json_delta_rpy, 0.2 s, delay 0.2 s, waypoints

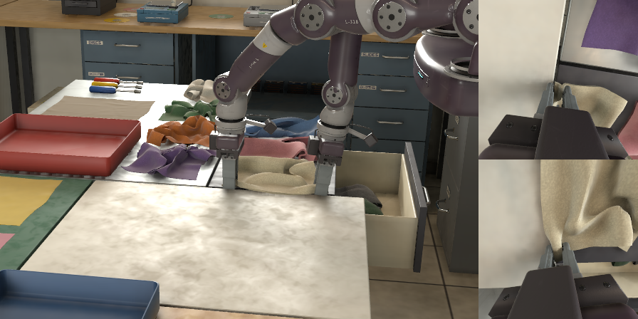R 333 -32 815, 13 0 -99, 14 -99 2, 20. L 539 -38 815, 0 -2 -100, -3 -100 2, 21. Base. Camera 339 1555 1456, 11 -93 -34, -99 -12 2

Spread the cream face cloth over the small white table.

{"right": {"position": {"x": -0.5, "y": 6.5, "z": -2.5}, "rotation": {"roll": 0.4, "pitch": 0.2, "yaw": -0.1}, "grip": 0.06}, "left": {"position": {"x": -0.7, "y": 8.2, "z": -3.8}, "rotation": {"roll": 0.5, "pitch": 0.0, "yaw": -0.1}, "grip": 0.07}, "base": {"forward": 0.0, "left": -0.7, "turn_left": 0.0}}
